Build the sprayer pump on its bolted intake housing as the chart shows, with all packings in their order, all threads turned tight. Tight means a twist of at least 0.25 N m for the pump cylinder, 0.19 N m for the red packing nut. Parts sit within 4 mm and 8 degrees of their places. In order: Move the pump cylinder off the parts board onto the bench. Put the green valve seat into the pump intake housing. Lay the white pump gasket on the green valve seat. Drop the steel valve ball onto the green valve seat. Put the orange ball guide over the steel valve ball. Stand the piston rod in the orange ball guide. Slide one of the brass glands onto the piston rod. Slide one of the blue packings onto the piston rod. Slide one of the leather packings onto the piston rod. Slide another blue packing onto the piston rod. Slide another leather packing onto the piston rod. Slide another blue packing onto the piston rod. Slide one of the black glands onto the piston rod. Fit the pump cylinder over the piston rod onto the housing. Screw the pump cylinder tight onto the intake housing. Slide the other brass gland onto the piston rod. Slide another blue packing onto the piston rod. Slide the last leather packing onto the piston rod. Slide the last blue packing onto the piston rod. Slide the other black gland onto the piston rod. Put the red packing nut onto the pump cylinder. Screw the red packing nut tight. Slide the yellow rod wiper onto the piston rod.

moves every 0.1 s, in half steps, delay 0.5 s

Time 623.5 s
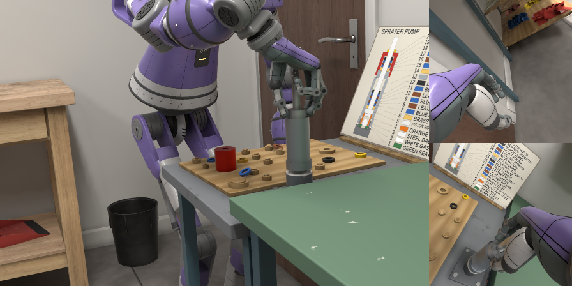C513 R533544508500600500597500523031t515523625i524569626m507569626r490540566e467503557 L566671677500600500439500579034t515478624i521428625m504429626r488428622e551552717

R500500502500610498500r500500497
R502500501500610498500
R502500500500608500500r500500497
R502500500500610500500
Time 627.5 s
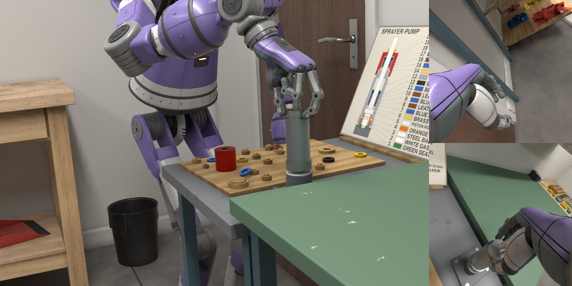C513 R532544508498600500589502455037t515520624i523572625m506573625r490540564e452512559 L566671677500600500439500579034t515478624i521428625m504429626r488428622e551551717

R500498502
R498500499500496500500
hold
R500502500
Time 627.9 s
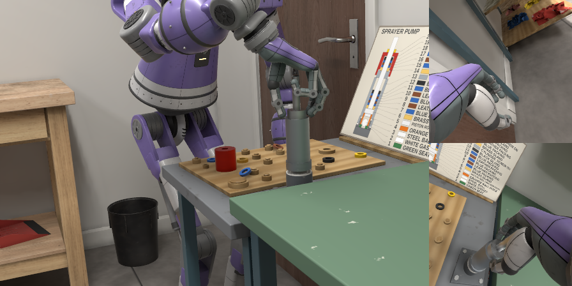C513 R532544507500600501598500521037t515520624i523572625m507573625r490540566e466503557 L566671677500600500439500579034t515478624i521428625m504429626r488428622e551551717

hold
hold
R500500500498506500500t500502500i500497500m500498500
R500500500498512500500t500505500i500495500m500495500
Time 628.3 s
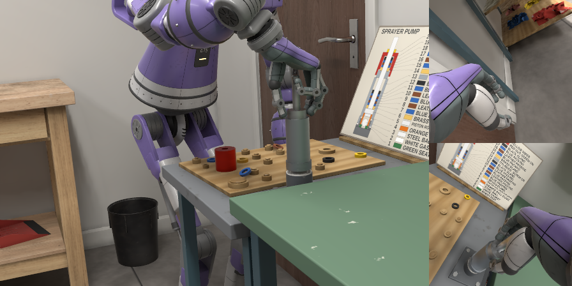C513 R532544508500600501595500530037t515520624i523572625m507573625r490540566e470500557 L566671677500600500439500579034t515478624i521428625m504429626r488428622e551551717

R500500500500520500500i500495500
R500498500500528500500t500504500i500499500m500495500
R498500499500558500500t501504499i500497499m500498499
R498502499500588500500t502514497i499492498m499493497r500500498e419538507
